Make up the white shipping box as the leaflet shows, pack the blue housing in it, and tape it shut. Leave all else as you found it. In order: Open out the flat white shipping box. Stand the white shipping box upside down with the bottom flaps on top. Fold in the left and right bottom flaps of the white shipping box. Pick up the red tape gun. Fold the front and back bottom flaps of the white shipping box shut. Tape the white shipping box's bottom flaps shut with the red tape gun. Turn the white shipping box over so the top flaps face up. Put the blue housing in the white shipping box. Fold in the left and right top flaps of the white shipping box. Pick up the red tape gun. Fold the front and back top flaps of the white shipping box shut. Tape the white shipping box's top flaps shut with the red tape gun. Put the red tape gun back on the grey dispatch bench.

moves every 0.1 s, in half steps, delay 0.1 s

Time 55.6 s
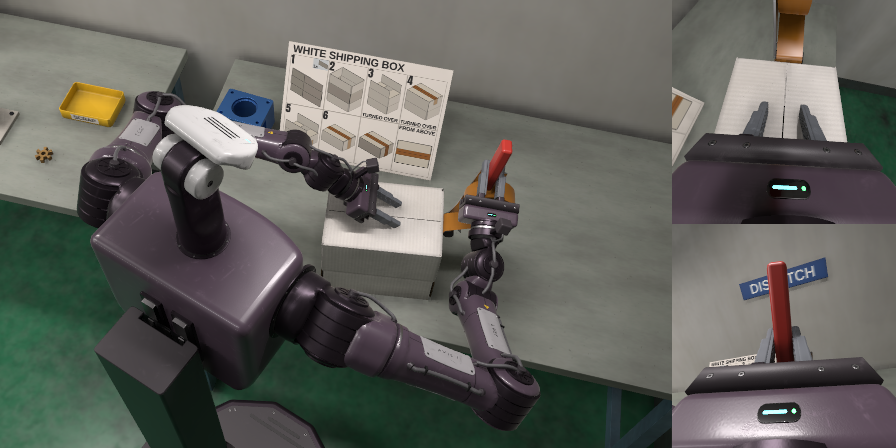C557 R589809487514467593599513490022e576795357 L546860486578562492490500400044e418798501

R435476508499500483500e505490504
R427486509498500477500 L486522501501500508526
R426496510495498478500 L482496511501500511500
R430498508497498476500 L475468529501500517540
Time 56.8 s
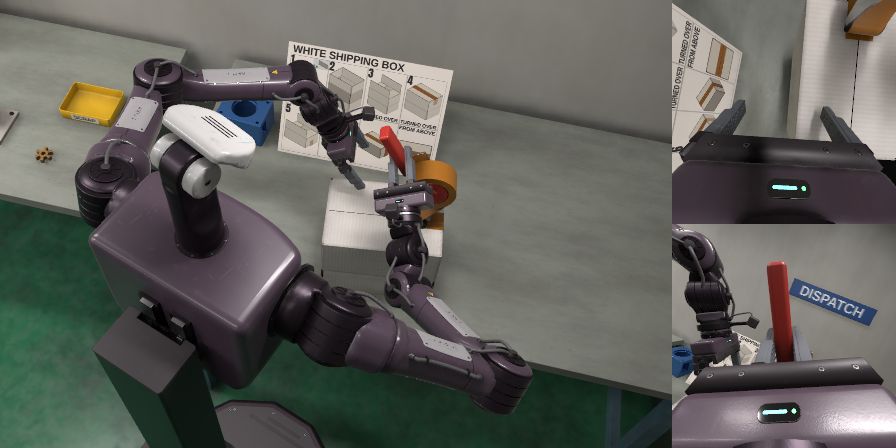C557 R538809493493470595585448490022e575800366 L526859520546589495490500401110e424781506

R403546506492498475500 L498536509
R403540506494498476500
R407536510495500475500e480536546 L497522500
R409534512495500475500e478534547
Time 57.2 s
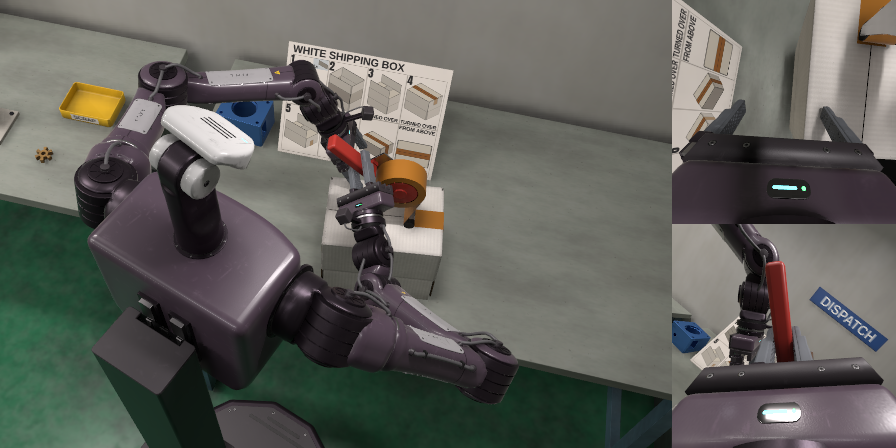C557 R517817494486477596568428492022e571807374 L526861521546588493490497401110e425782505

R426534510497500476500
R442536506495498478500
R452534504496498480500
R455534504497500482500
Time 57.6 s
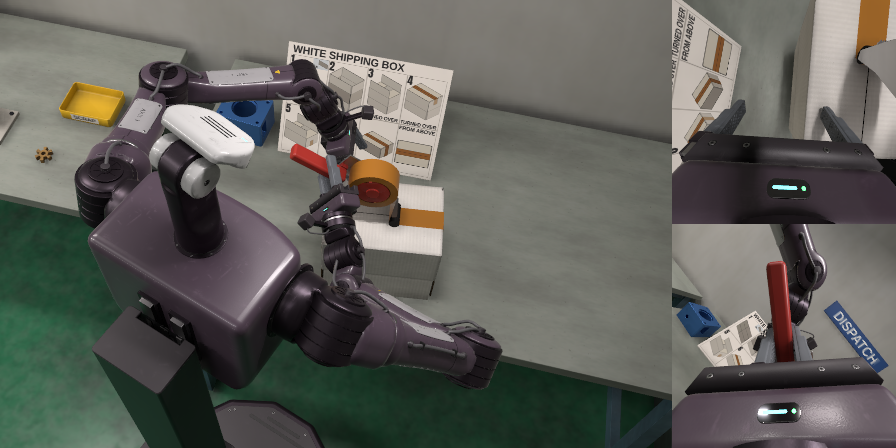C557 R503824496482483597552415495022e567813381 L526861521546588492490497401110e425782505

R455534504497500482500
R454532505497500485500
R442518506499500492500e470524532
R434506507e463528537
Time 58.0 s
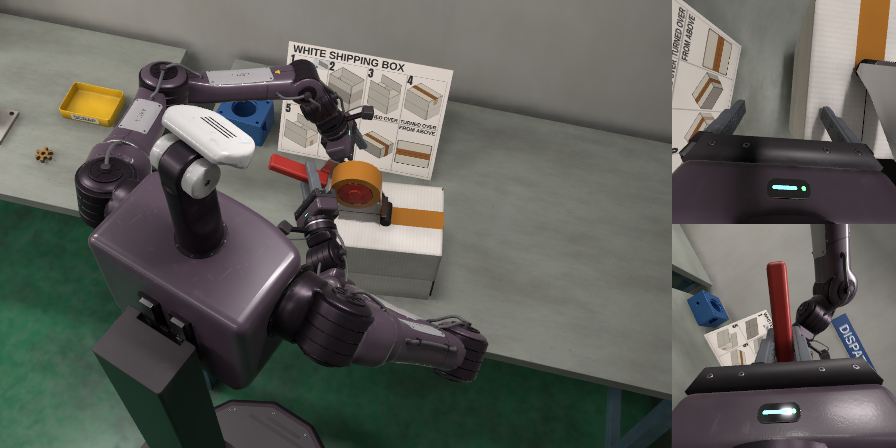C557 R491831497480487597539408496022e562818387 L526861521546588492490497401110e425782505

R430500508
R428502507
R430500506
R432498505
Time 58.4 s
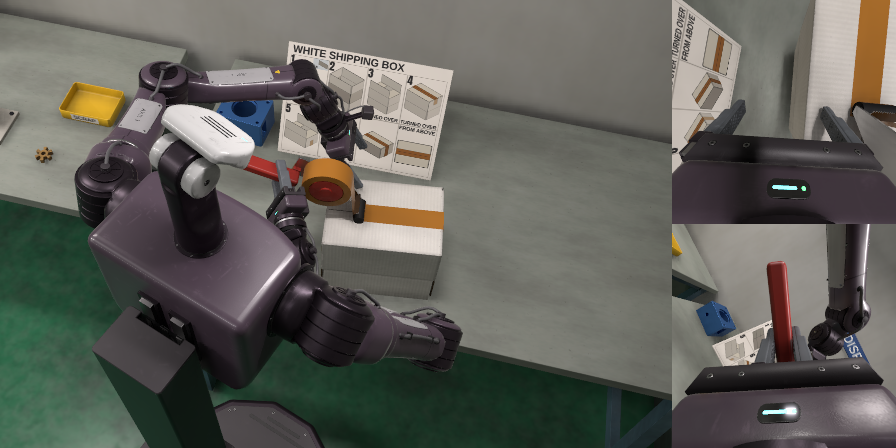C557 R475831499480487597538408496022e551825394 L526861521546588492490497401110e425782505

R441488505501500511500
R451480505501500517500e459518523
R461478503500500516500
R469484502500500513500
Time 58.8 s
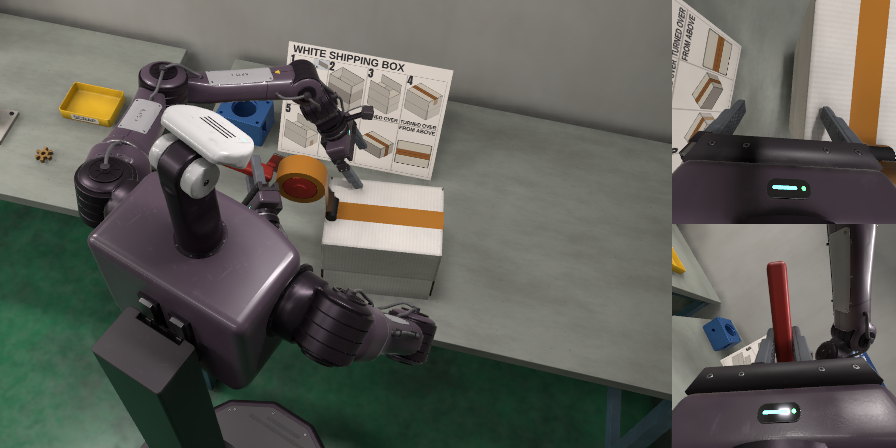C557 R463828500481486597545411496022e542829398 L526861521546588492490497401110e425782505

R477494502502500510500
R484502500503500503500
R498510499502500501500
R511514499502500501500
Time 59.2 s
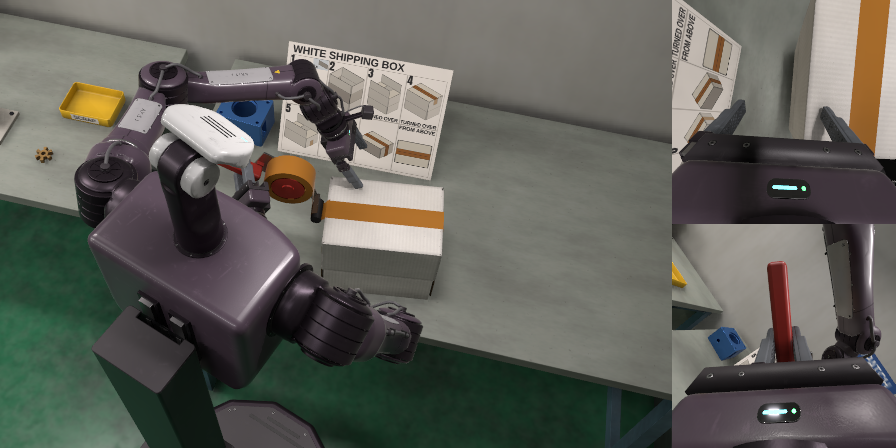C557 R460828500482483597551414495022e537831399 L526861521547588492490497401110e425782505

R521516497502500501500
R525518495
R520524496500500500500
R514532499
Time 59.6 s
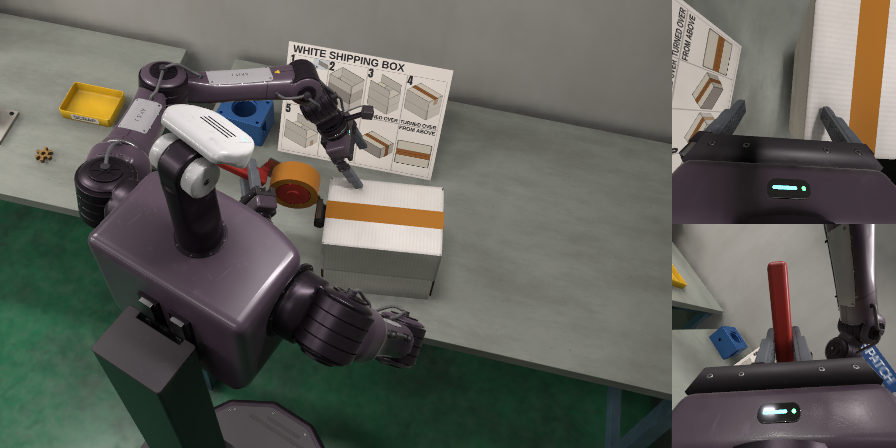C557 R463833500482482597555416495022e539832396 L526861521547588492490497401110e425782505

R511534499498502496500
R514530499500502497500
R523508498502500504500
R532482496502500513500e518492497
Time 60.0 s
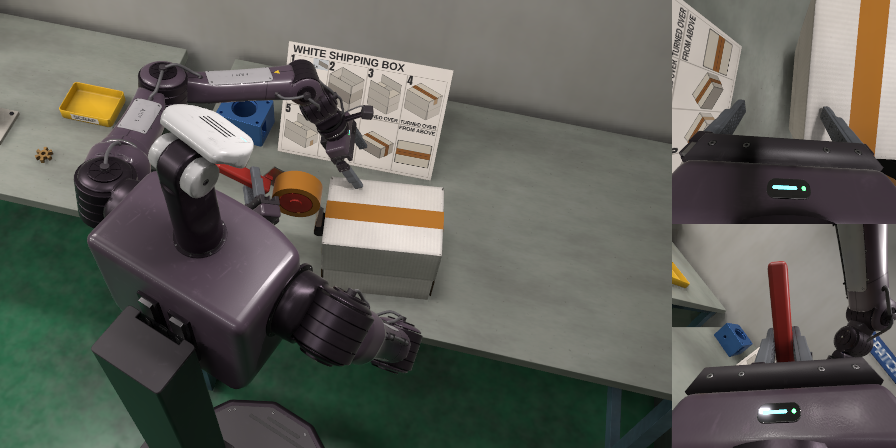C557 R465838500482481597559419494022e538833394 L526861521547588492490497401110e425782505

R535470496501502514500e522490495
R537470497503502515500e521492491
R538470496501502517500e519494490
R538470496501502517500e520494488
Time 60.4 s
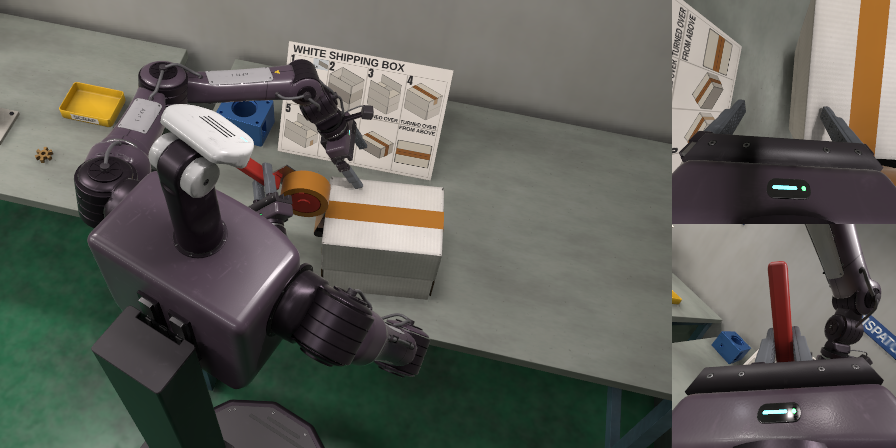C557 R472832499487477596572431493022e542832392 L526861521547588492490497401110e425782505

R538472496503500518500e518494489
R536476494504500517500e516494490
R524484497503502508500e510494495
R507494498e504496501 L498516499
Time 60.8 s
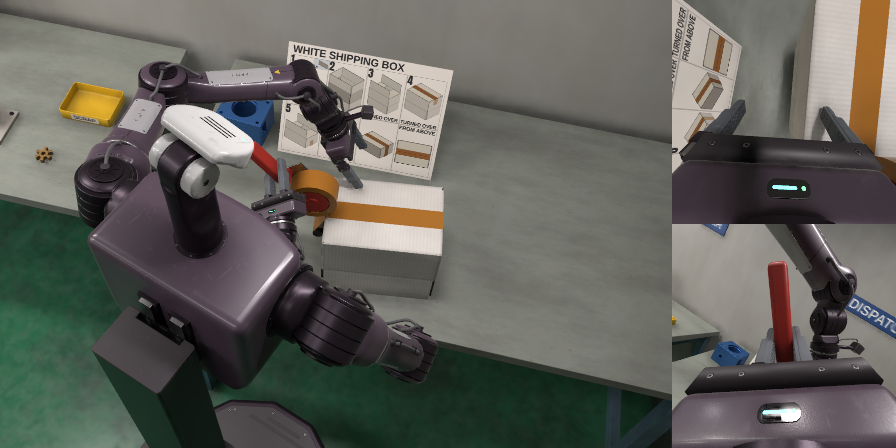C557 R479828498490473596581443492022e544831389 L526861521547588492490497401110e425782505

R486502501499500489500 L498496499
R465506504498500480500 L498472499
R455506504498500480500 L498452499507500501500
R450506500499500483500 L498448496
